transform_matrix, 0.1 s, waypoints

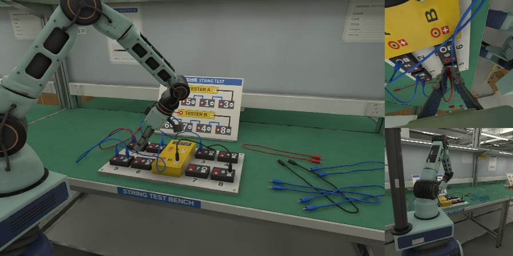R 396 -142 946, -7 57 -82, -99 -13 0, 12. Base. Camera -314 -651 1357, 86 36 -37, 38 -92 -1
matrix: 0.103 -0.992 -0.071 0.396 -0.814 -0.125 0.568 -0.142 -0.572 -0.001 -0.820 0.946; gripper: 0.012
base: 0.000 0.000 0.000

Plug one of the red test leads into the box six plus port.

matrix: 0.105 -0.992 -0.068 0.396 -0.818 -0.125 0.561 -0.143 -0.565 -0.003 -0.825 0.939; gripper: 0.000
base: 0.000 -0.001 0.000
